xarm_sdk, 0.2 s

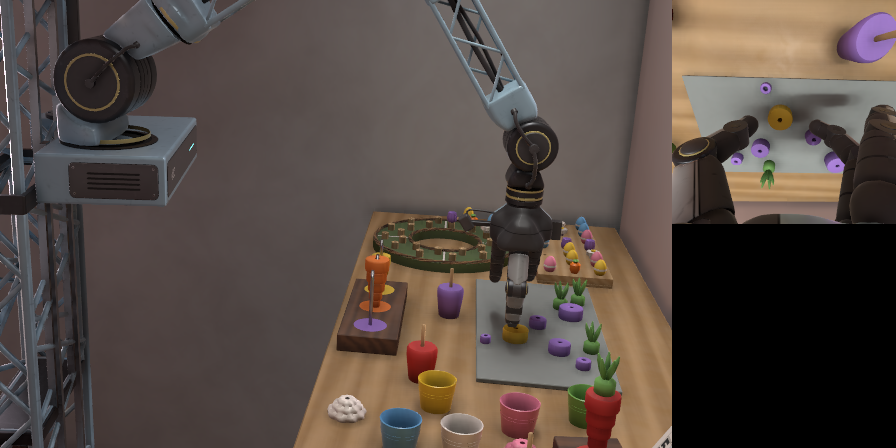R 747 -72 72, -1 0 -100, 18 98 0, 69, tips 0 -47 174, 30 116 165, 0 45 176, -30 123 159. Base. Camera 416 -1494 636, 2 96 -29, 100 -1 3
arm.set_servo_cartesian([747.1, -72.4, 71.7, 179.8, -0.5, 169.6])
arm.set_gripper_position(385)
arm.move_thumb(0.0, -47.2, 173.7)
arm.move_index(30.3, 115.6, 164.7)
arm.move_middle(0.0, 45.0, 175.7)
arm.move_ring(-30.3, 122.8, 158.8)
base.move(0.0, 0.0, 0.0)

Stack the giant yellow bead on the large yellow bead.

arm.set_servo_cartesian([752.9, -76.4, 64.3, 180.0, 0.0, 171.0])
arm.set_gripper_position(384)
arm.move_thumb(0.0, -46.9, 173.5)
arm.move_index(30.3, 121.1, 159.7)
arm.move_middle(0.0, 44.3, 175.7)
arm.move_ring(-30.3, 125.1, 156.8)
